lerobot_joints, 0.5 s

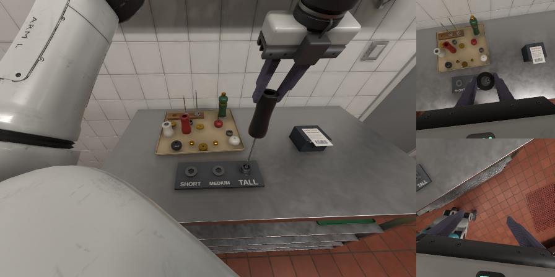R joints -21 126 41 98 -55 98 -150, 396 -351 324, 0 0 -100, 0 -100 0, 128. L joints 129 19 -100 88 104 -101 -77, 494 121 340, 30 25 -92, 63 -77 0, 46. Torso joints 390. Base. Head 36 43. Camera 137 48 504, 59 43 -68, 59 -81 0
{"right_j1.pos": -20.9, "right_j2.pos": 125.7, "right_j3.pos": 41.0, "right_j4.pos": 98.4, "right_j5.pos": -54.6, "right_j6.pos": 98.4, "right_j7.pos": -149.8, "right_grip.pos": 100, "left_j1.pos": 128.7, "left_j2.pos": 19.4, "left_j3.pos": -99.6, "left_j4.pos": 87.9, "left_j5.pos": 103.7, "left_j6.pos": -101.4, "left_j7.pos": -76.8, "left_grip.pos": 36, "t1.pos": 389.7, "forward.pos": 0.0, "left.pos": 0.0, "turn_left.pos": 0.0, "pan.pos": 35.8, "tilt.pos": 43.1}

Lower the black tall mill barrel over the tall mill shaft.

{"right_j1.pos": -20.8, "right_j2.pos": 125.7, "right_j3.pos": 41.0, "right_j4.pos": 98.3, "right_j5.pos": -54.5, "right_j6.pos": 98.5, "right_j7.pos": -149.9, "right_grip.pos": 100, "left_j1.pos": 123.8, "left_j2.pos": 21.1, "left_j3.pos": -103.5, "left_j4.pos": 96.1, "left_j5.pos": 99.5, "left_j6.pos": -94.7, "left_j7.pos": -70.7, "left_grip.pos": 28, "t1.pos": 388.8, "forward.pos": 0.0, "left.pos": 0.0, "turn_left.pos": 0.0, "pan.pos": 35.8, "tilt.pos": 43.1}
